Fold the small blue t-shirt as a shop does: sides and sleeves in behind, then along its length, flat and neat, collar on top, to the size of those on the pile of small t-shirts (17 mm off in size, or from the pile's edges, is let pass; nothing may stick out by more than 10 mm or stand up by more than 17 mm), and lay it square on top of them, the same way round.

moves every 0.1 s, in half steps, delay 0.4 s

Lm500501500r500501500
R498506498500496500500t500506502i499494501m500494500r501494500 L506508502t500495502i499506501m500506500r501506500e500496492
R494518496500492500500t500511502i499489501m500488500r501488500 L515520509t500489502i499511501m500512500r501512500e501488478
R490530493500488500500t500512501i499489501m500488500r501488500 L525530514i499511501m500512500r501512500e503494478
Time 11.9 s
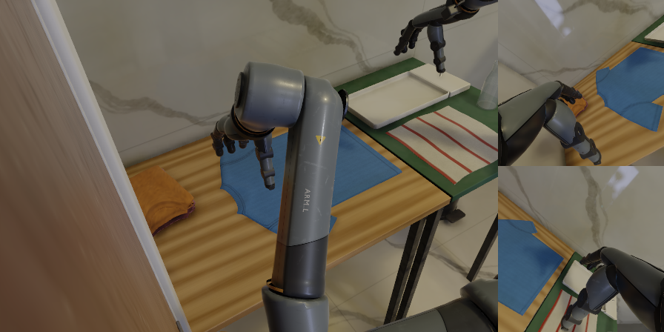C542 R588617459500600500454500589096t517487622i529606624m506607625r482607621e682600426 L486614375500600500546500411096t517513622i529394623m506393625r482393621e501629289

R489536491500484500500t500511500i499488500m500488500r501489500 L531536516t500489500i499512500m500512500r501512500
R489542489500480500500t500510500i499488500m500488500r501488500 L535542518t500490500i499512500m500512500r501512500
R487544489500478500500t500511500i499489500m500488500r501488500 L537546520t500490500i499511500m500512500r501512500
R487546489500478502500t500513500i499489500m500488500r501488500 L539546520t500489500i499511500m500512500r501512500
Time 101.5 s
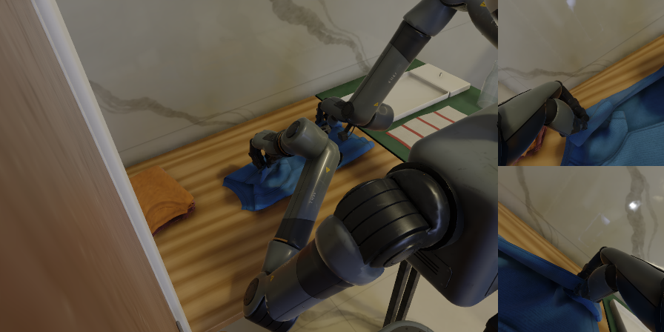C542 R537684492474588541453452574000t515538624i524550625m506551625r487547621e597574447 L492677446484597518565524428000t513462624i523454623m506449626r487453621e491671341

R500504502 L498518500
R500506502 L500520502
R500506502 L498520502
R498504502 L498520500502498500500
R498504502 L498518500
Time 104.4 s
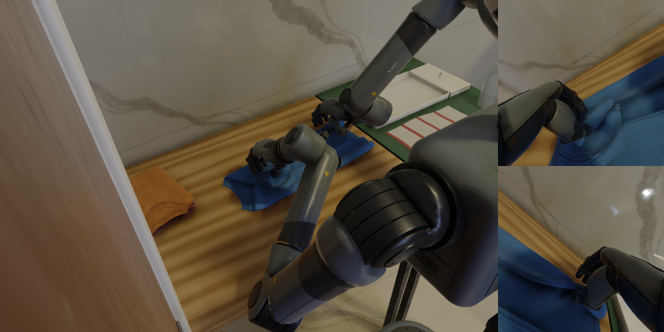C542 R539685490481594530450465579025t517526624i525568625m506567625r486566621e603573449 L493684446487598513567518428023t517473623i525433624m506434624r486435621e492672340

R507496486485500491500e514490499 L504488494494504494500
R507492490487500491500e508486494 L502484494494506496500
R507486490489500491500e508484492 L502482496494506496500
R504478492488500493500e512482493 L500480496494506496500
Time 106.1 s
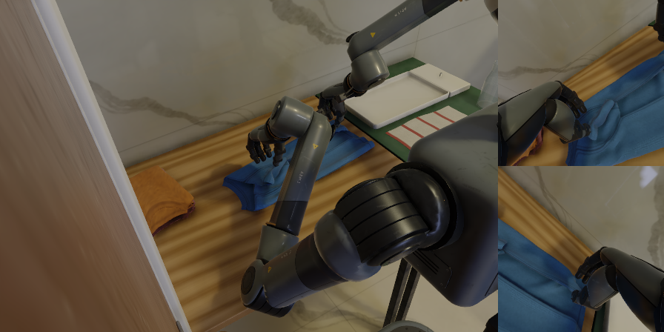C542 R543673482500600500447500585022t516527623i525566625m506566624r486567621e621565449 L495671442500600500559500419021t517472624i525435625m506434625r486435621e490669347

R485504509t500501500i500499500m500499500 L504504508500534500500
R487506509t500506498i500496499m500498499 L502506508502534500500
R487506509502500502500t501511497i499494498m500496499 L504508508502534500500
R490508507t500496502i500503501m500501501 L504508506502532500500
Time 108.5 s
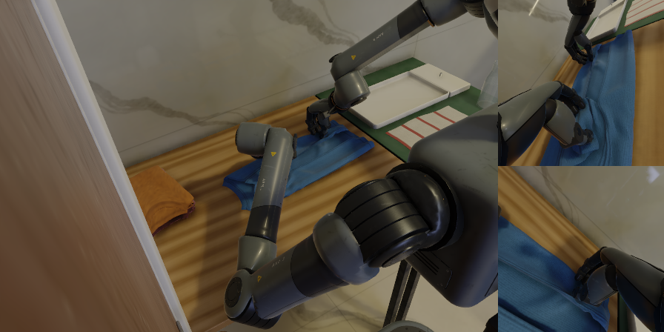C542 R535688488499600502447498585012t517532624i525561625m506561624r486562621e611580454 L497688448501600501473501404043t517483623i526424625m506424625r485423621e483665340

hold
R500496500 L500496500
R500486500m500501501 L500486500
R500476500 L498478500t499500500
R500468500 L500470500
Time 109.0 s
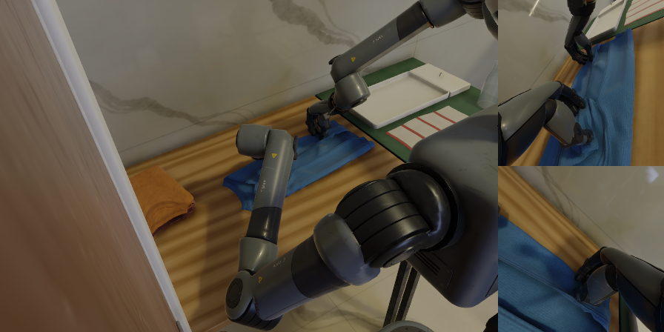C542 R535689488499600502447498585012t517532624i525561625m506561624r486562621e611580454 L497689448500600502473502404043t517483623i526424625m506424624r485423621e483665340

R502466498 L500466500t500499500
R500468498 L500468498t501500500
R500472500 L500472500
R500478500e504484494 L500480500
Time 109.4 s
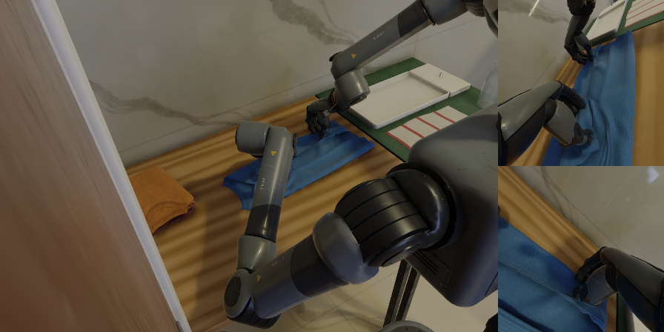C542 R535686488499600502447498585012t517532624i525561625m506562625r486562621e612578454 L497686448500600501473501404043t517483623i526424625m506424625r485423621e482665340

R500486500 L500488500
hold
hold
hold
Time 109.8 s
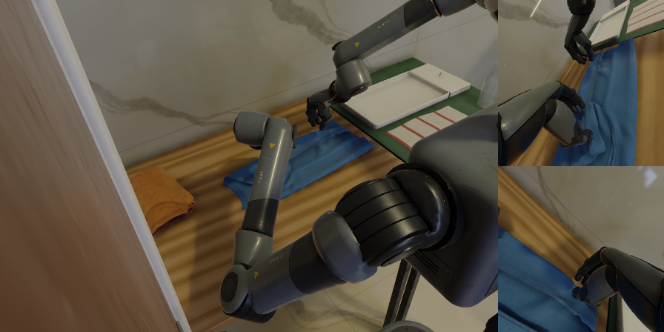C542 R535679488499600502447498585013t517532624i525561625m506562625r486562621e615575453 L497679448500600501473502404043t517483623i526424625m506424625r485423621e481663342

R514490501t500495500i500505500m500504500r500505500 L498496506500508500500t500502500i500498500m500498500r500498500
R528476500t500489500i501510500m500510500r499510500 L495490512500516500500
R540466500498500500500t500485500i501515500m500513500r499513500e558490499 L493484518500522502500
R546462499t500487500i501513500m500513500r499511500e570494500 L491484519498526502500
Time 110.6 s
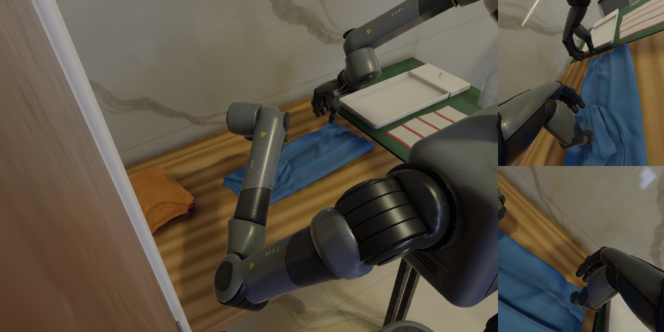C542 R541672488499600501447499585036t517521624i526573625m506573625r485573621e622571452 L495675451500600501461501408046t517485623i526422625m506422625r485422621e479660346

R518484501 L496492508500510500500
R506496500
hold
hold
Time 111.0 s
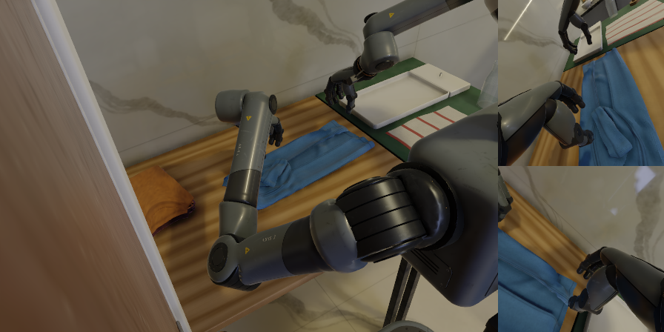C542 R551664488500600501447499585047t517515624i526579625m506579625r485579621e636568450 L493672455500600500444500417046t517485623i526422625m506422625r485422621e476655353

hold
R500500500498502502500
R498502498496506504500
R496502496492512506500
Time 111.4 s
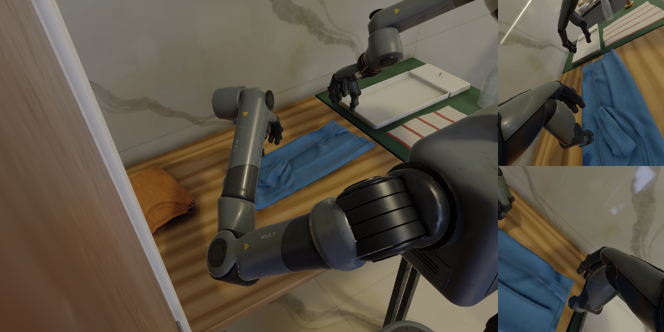C542 R552663488500600500447500585047t517515624i526579625m506579625r485579621e639567449 L493671456500600500442500419046t517485623i526422625m506422625r485422621e476654355

R494502494489518509500 L500500500
R494504494485524515500
R492506492481530517500
R490506491477536519500
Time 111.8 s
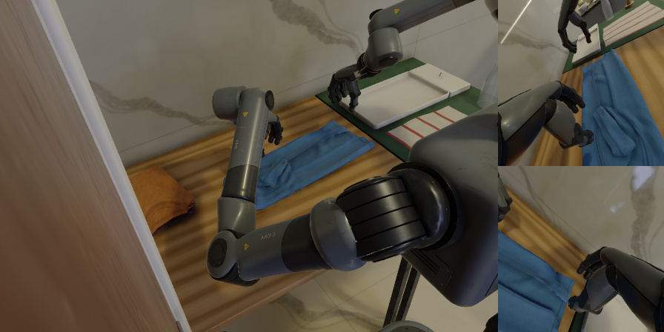C542 R552663487498600498449501586047t517515624i526579625m506579625r485579621e639567449 L493671455500600500442500419046t517485623i526422625m506422625r485422621e476654355

R489506489475542523500
R489506489470548524500
R491506489468552524500e511524509
R490504493464558526500e513526509
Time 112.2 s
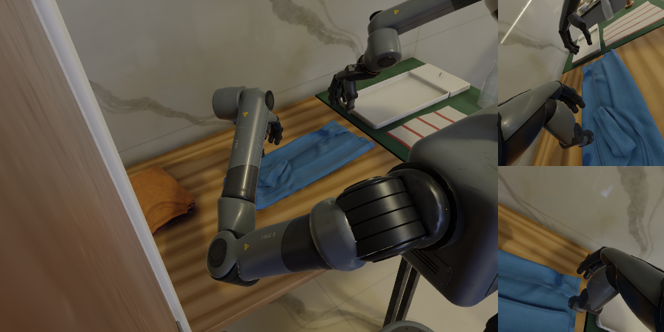C542 R550664485486598487468508594047t517515624i526579625m506579625r485579621e639569450 L493671455500600500442500419046t517485623i526422625m506422625r485422621e476654355

R492504496462564528500e511524509
R492506498460570528500e511524509
R494506498456572525500e511526509
R498506500455576523500
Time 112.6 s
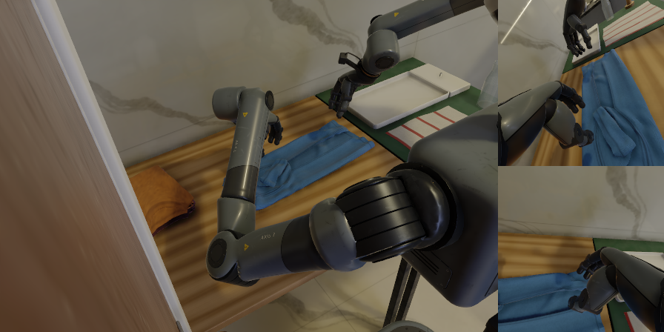C542 R547665483461589476502527596047t517515624i526579625m506579625r485579621e641573451 L493672455500600500442500419046t517485623i526422625m506422625r485422621e476654355

R502506502453582523500e514528507
R506508504453584521500
R512510505451584519500e516530505
R514510503449586517500e520530503
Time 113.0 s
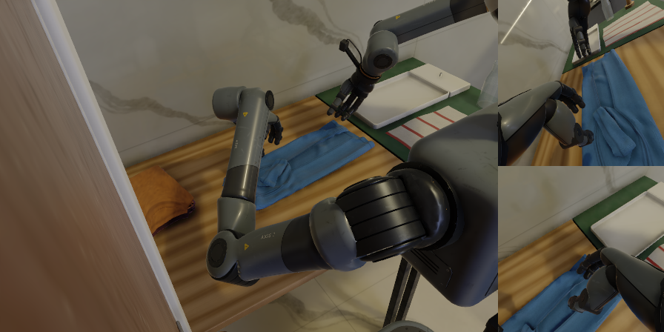C542 R544665482431570480540559570047t517515624i526579625m506579625r485579621e643578453 L493671455500600500442500419046t517485623i526422625m506422625r485422621e476654355

R518514501449586513500e516530503
R520514497449586509500e518526501
R524514495445588507500e516526501
R524514493446586505500e520524499
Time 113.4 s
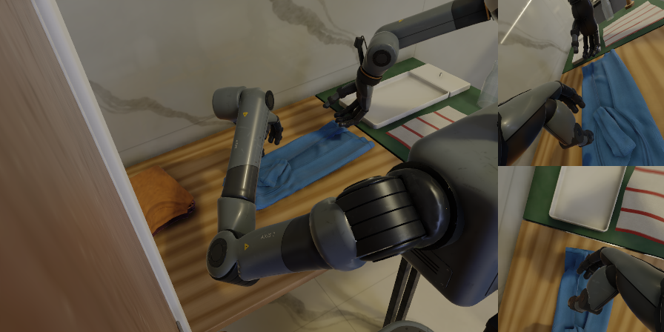C542 R545667484417555508556583508047t517515624i526579625m506579625r485579621e646584454 L493672455500600500442500419046t517485623i526422625m506422625r485422621e476654355

R527514490446584503500e518526499
R525510485448580501500e520526497
R523508483450576497500e518524497
R521506483450572495500e516520497
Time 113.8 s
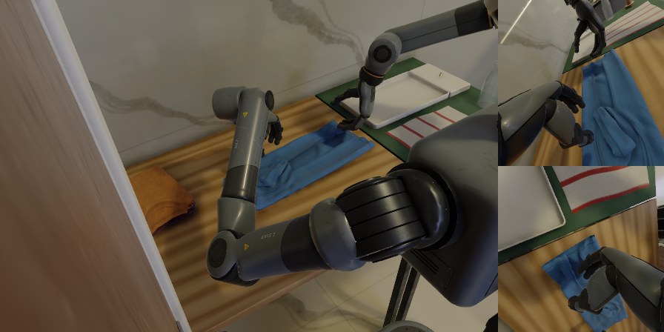C542 R551670485430560538533575443047t517515624i526579625m506579625r485579621e650590455 L493671456500600500442500419046t517485623i526422625m506422625r485422621e476654355

R519504481450568495500e514518497
R517502481452562493500e512516497
R517500481454558493500e516520495
R513496483458554493500e514516495
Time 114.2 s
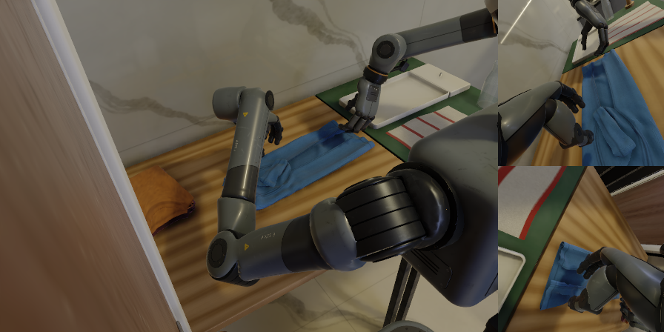C542 R557673482457578546487545412047t517515624i526579625m506579625r485579621e654596454 L493671455500600500442500419046t517485623i526422625m506422625r485422621e476654355

R511494485462548492500e514512495
R509494487464542492500e510514497
R509494489468536492500e508510496
R507496490474530494500e508506496
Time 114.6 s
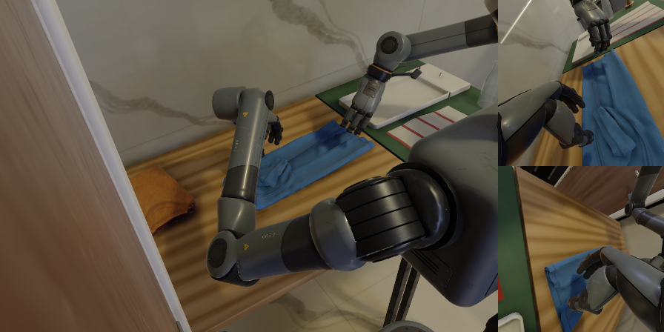C542 R562674477480593530446515417047t517515624i526579625m506579625r485579621e657600454 L493671456500600500442500419046t517485623i526422625m506422625r485422621e476654355

R504494492478524495500e504506498
R502494492482518495500e506508498
R502498494488514497500e502504498
R500498498494508500500
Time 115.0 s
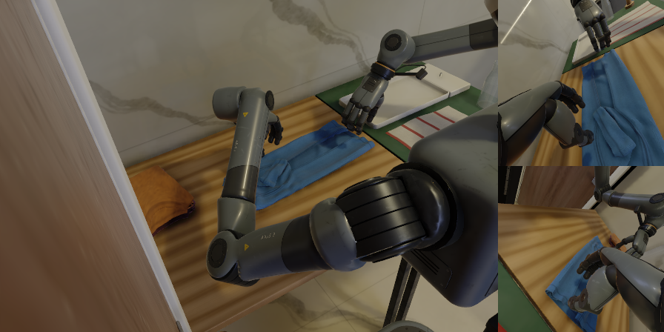C542 R564672473493599509423500436047t517515624i526579625m506579625r485579621e659602453 L493672455500600500442500419046t517485623i526422625m506422625r485422621e476654355

hold
hold
hold
R502504500 L525500522500508500500
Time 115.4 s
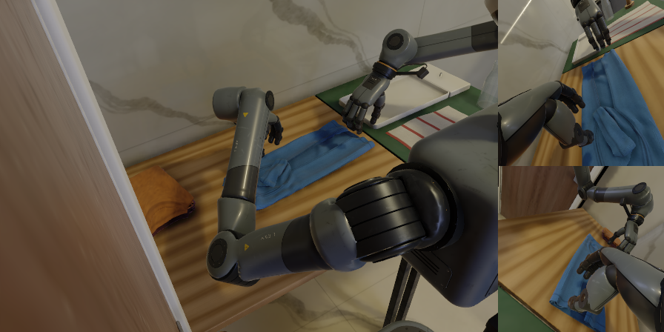C542 R565672472496600498415495447047t517515624i526579625m506579625r485579621e660603452 L493672455500600500442500419046t517485623i526422625m506422625r485422621e476654355

R502508500 L549500545498514500500
R500510500 L559500554498516502500
R500510500 L559500550500516502500
R500508500 L555498545502514500500
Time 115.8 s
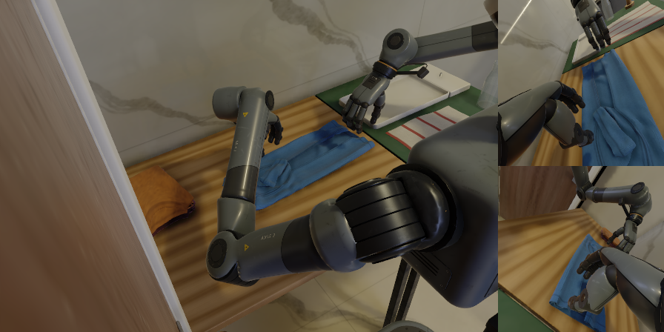C542 R565671472496600498415495447047t517515624i526579625m506579625r485579621e660603452 L493671456500600500441500419047t517485623i526422625m506422625r485422621e476655355

R500506498 L551498543500514500500
R500506498 L551498543500516502500
R500508500 L552500541500516502500
R500508502498500502500 L550500539500514500500
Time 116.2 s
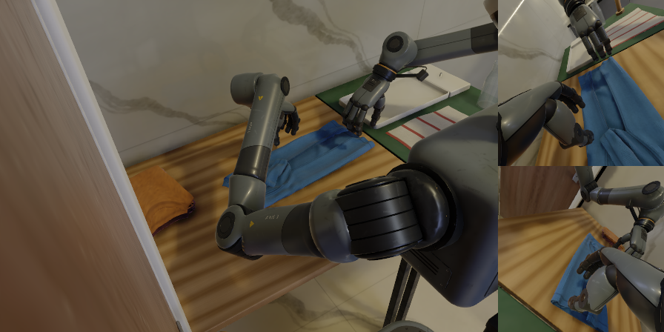C542 R565674472496600497415495447047t517515624i526579625m506579625r485579621e660604452 L506672467499600499432499427047t517485623i526422625m506422625r485422621e480652367

R500508500 L548500537500514500500
R500508498 L548500535502512500500
R500508498 L548502533502506500500
R500506500 L550504535500504502500
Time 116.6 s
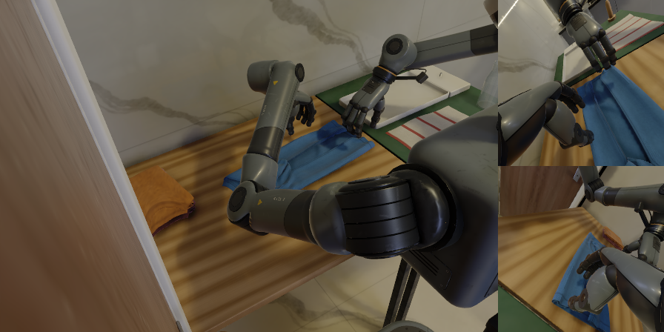C542 R565675472495600497415495447047t517515624i526579625m506579625r485579621e660605452 L518672477498600498424498435047t517485623i526422625m506422625r485422621e486648379

R500506500 L552508535500504502500
R500508500 L550510533500504500500
R500508500 L548512531500504500500e532472530
R500508498 L542512527502504502500e523468525
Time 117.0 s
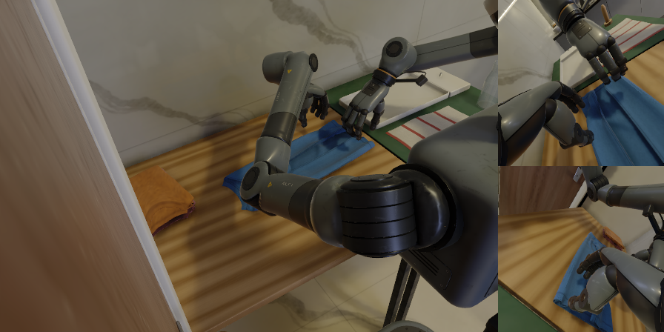C542 R565677471495600497415494447047t517515624i526579625m506579625r485579621e660606452 L528672485498600498419497441047t517485623i526422625m506422625r485422621e493644388

R500508498 L537514524502506502500e525474522
R500508500 L527516518
R500506500 L519514513500504500500
R498508500500500502500 L510516509
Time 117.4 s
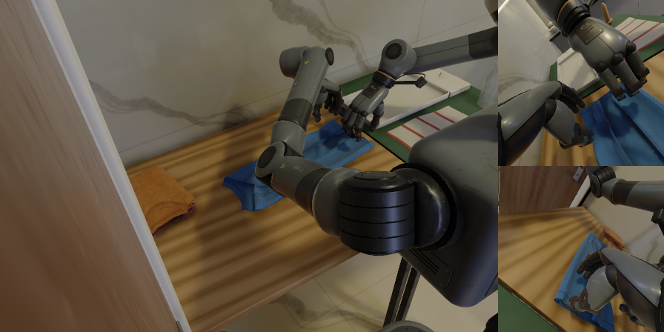C542 R565679472495600497415494447047t517515624i526579625m506579625r485579621e660606453 L539675492497600497417496444047t517485623i526422625m506422625r485422621e501639396

R498508500 L504516504
R500506498 L504518502
R500506498 L502520500
L500512500
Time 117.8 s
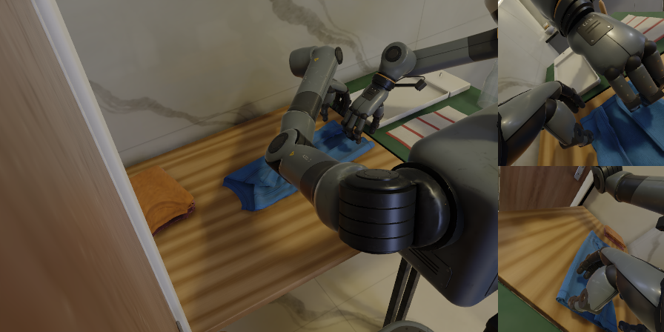C542 R565681471495600497415494447047t517515624i526579625m506579625r485579621e659607453 L545678496496600497415495447047t517485623i526422625m506422625r485422621e507635400

R500502500
L500500500
hold
hold
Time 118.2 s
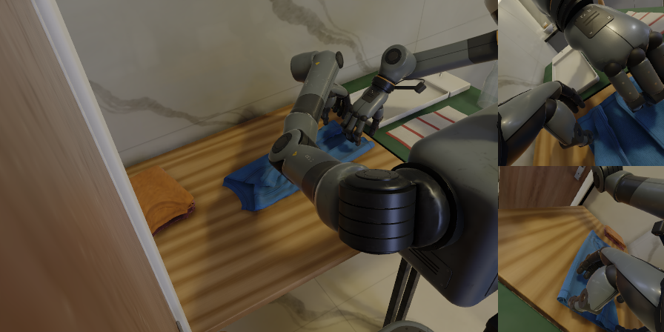C542 R565682471494600497415493447047t517515624i526579625m506579625r485579621e659608453 L545682497496600498415496447047t517485623i526422625m506422625r485422621e509635401

R500504500 L500502500
R500508500 L500506500
R502510500 L502510502
R502510502 L504512502
R502512502 L504512500
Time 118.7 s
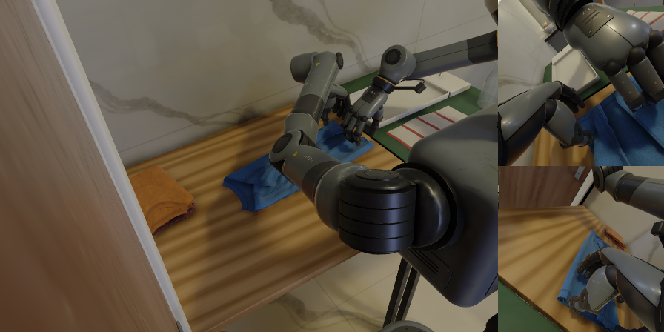C542 R565682471494600497415493447047t517515624i526579625m506579625r485579621e659608453 L545682497496600498415496447047t517485623i526422625m506422625r485422621e509636401

R502514500 L504514500
R502514500 L504514502
R502514502 L502514502
R502514502 L502512502
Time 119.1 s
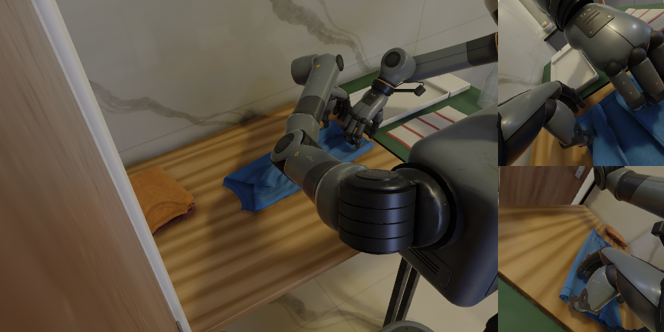C542 R565685472494600497415493447047t517515624i526579625m506579625r485579621e659609453 L546685497496600498415496447047t517485623i526422625m506422625r485422621e510636401

R502512500 L504512500
R500510500 L504510500
R500508500 L502508500
hold
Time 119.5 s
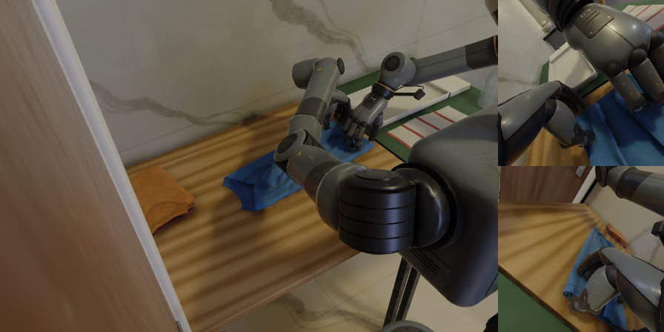C542 R566688472494600496415493447047t517515624i526579625m506579625r485579621e659611453 L546688497496600498415496447047t517485623i526422625m506422625r485422621e511636401

Rm500500499
R500506500
hold
Lt499500500
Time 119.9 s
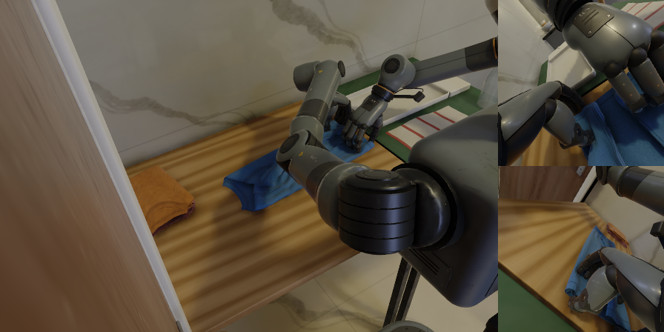C542 R566689472494600497415493447047t517515624i526579625m506579625r485579621e658612453 L547690497496600498415496447047t517485623i526422625m506422625r485422621e513637401

Rt500503500i500497500m500498500r500497500 L500502502t500497500i500502500m500503500r500503500
Rt500505500i500495500m500496500r500495500 L500502502500500498500t500494500i500505500m500505500r500505500
L500504500t500495500m500505500r500505500
R500504500t500505500i500495500m500496501r500495500 L498504500t500495500i500505500m500505500r501506500
Rt500505500i500495500m500496501r500495500 Lt500496500i500505500m500505500r501506500
Rt500505500i499495500m500495500r500495500 Lt500496500m500505500r501506500
Rt500505500i499494500m500494500r500495500 Lt500495500i500505500m500505500r501506500
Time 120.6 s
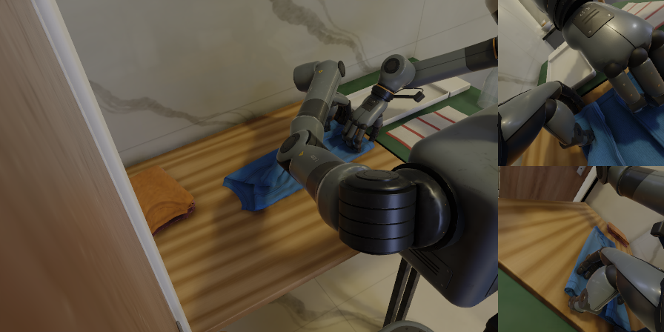C542 R566689472494600497415493447045t517515624i526576625m506577624r485576621e658612453 L547690498497600498415496447043t517484624i526424625m506424625r485424621e513637401

Rt500506500i499494500m500494500r500495500 Lt500495500i500505500m500505500r501506500
Rt500506500i499494500m500494500r500495500 Lt500494500i500505500m500505500r501506500
Rt500506500i499494500m500494500r500495500 Lt500494500i500505500m500505500r501506499
Rt500507500i499493500m500494500r500495500 Lt501494500i500505500m500505500r501506499
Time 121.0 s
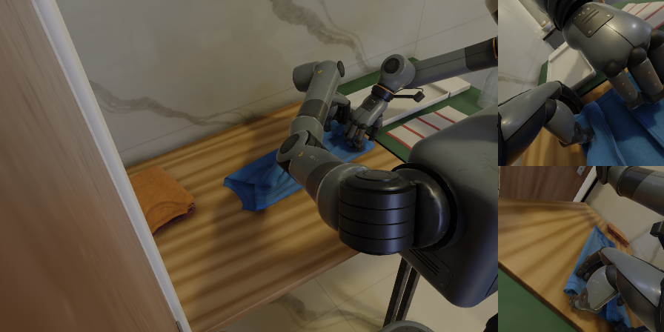C542 R566689472494600497415493447036t517519624i526571625m506573625r485570621e658612453 L547690497497600498415496447034t517481624i526430625m506430625r485431621e513637401

Rt500507499i499493499m500494499r500495500 Lt501493500i500505500m500505500r501506500
Rt500507499i499493499m500494499r500495500 Lt501493500i500505500m500505500
Rt500506500i499493500m500494500r500495500 Lt500493500i500505500m500505500r500505500
Rm500495500r500495500 Lt500492499i500505500m500505500r501506500
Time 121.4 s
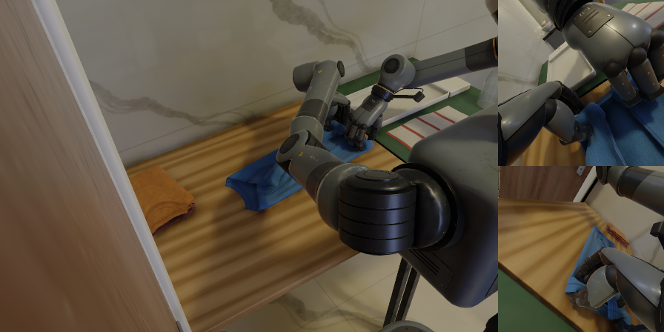C542 R566689472494600497415493447025t517524624i525565625m506566625r486564621e658612453 L547690497497600498415496447024t516477624i525435625m506436625r486439621e513637401

Rt500505500i499493500m500495500r500495500 Lt500492499i499505500m500506500r501506500
Rt500507499i499491498m500494499r500495500 Lt501492499i499506500m500506500r500506500
Rt501508500m500494500r500495500 L500506502500500498500t501497499i499506499m500506499
Rt501503499i500495498m500494499r500494500 Li499507499m500507499
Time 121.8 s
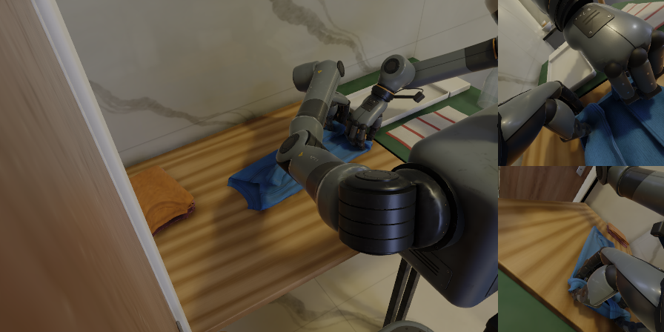C542 R565689472494600497415493447011t516531624i524558625m506560625r486558621e658612453 L547690497497600498415496447013t517471624i525441625m506442625r487445621e513637401

Rt501505499m500498499 Lt501489497i500506498m500504498
Rt502518494i499489496m500494497 L500506500500500500500t502477493i499512495m500506496
Rt504530489i499483494m500491496 Lt504466486i499517491m500509494
Rt506538483i498477490m500489494 Lt505463484i499518491m500511494
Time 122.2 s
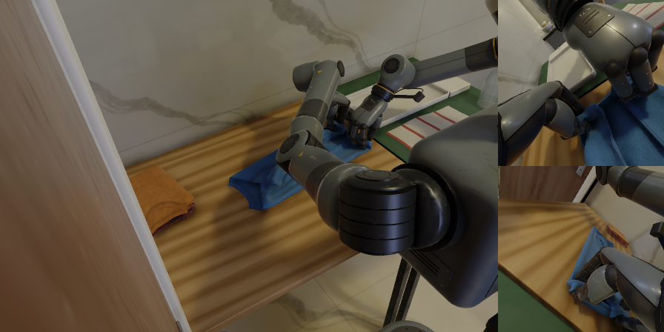C542 R565689472494600497415493447005t516533625i524553626m506555625r487552621e658612453 L547690498497600498415497447005t516468624i524446626m506447626r487452621e513637401

Rt506537483
hold
Rm500490495
hold
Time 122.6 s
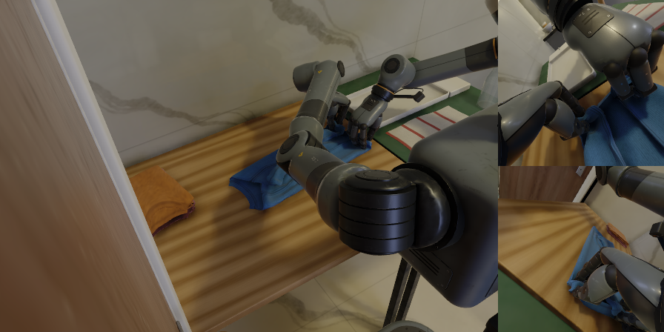C542 R565689472494600497415493447002t515534624i524552625m506554625r487549622e658612453 L547690498497600498415497447001t516467624i524449625m506449625r487452621e513637401

R502500500 L498500502
R502494500 L498492500i498521490
R500486500 L498484500
R498478500 L498478498
R498476498 L498476498
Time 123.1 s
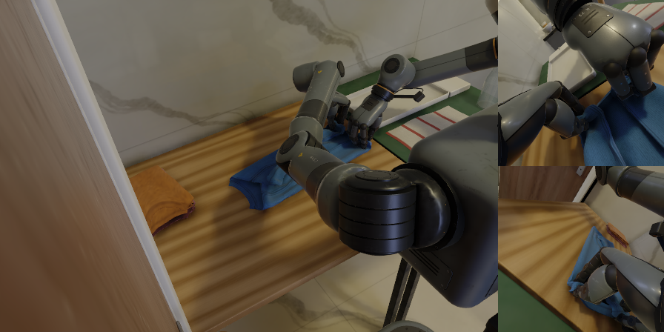C542 R565689472494600497415493447001t515534624i524551625m506553625r487549622e658612453 L547690497497600498415497447001t516465624i524448625m506448625r487452621e512637401

R498476496 L496476498
R498478498 L496478498
R498482500 L498482500
L500490500
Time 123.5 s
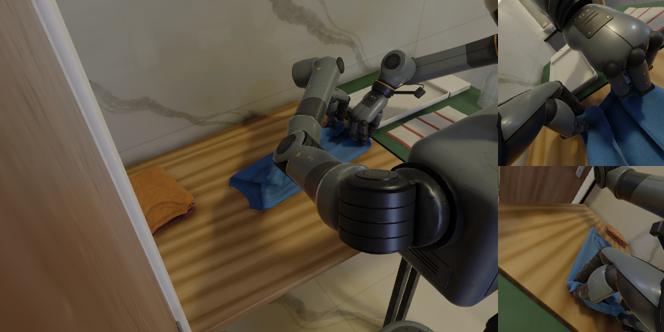C542 R565686472494600497415493447001t515534624i524551625m506553625r487550622e659610453 L547686497497600498415497447000t516465624i524448625m506448625r487452621e511637401

hold
hold
R494484496 L494484496
R489466489 L489466491
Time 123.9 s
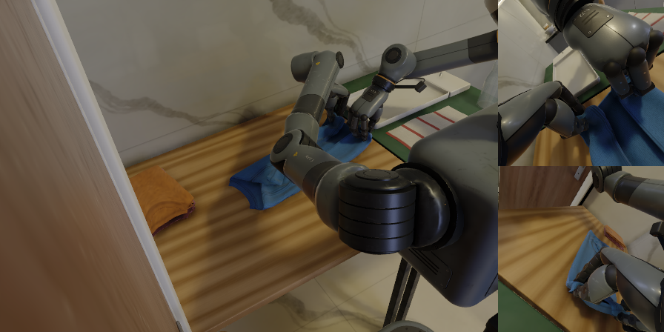C542 R565681472494600497415493447001t515534624i524551625m506553625r487550622e660608453 L546682497497600498415497447000t516465624i524448625m506448625r487452621e509636401

R483458485 L483458487
R479458485 L479458485
R477458485 L477460485
R475460482 L475462482
